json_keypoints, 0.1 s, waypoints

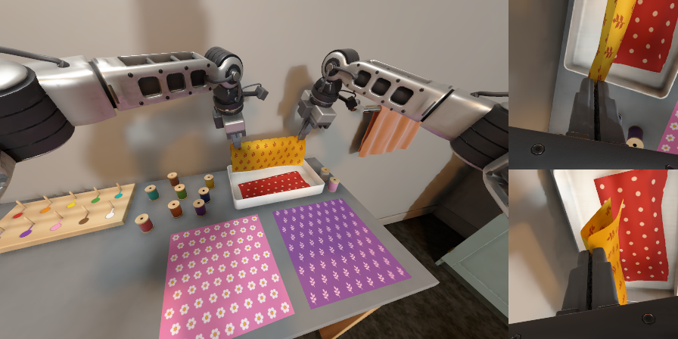R 601 -229 187, 29 16 -94, -94 -11 -31, 2. L 579 -22 187, 31 -8 -95, -95 -11 -30, 2. Base. Camera 126 -12 424, 79 -11 -60, -14 -99 0
{"right": {"points": [565.9, -248.9, 299.8, 611.4, -228.3, 190.2, 590.9, -230.6, 183.4]}, "left": {"points": [541.3, -11.9, 300.2, 568.2, -23.2, 183.3, 588.9, -20.9, 189.9]}, "base": [0.0, 0.0, 0.000]}

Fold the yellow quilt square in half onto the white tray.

{"right": {"points": [594.2, -262.3, 270.7, 646.3, -241.3, 164.2, 627.3, -243.5, 156.4]}, "left": {"points": [568.9, -24.8, 269.9, 603.3, -35.9, 154.9, 625.3, -33.4, 163.7]}, "base": [-0.1, 0.0, -0.001]}
